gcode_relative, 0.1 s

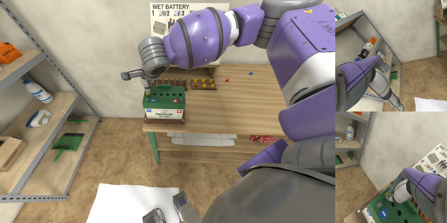R 491 -128 1024, -1 1 -100, 100 -9 -1, 0, tips 15 39 124, 17 55 125, 6 45 63, -10 43 55. L 331 398 1095, 0 0 -100, -100 0 0, 96, tips 15 12 123, 21 -106 124, 4 -106 125, -13 -107 122. Base. Head -27 53. Camera 121 -34 1371, 53 -28 -80, -46 -89 0

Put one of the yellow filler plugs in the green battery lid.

T1 G91 G1 X0.0 Y0.0 Z0.0 A-0.1 B0.4 C-12.3 S0.0
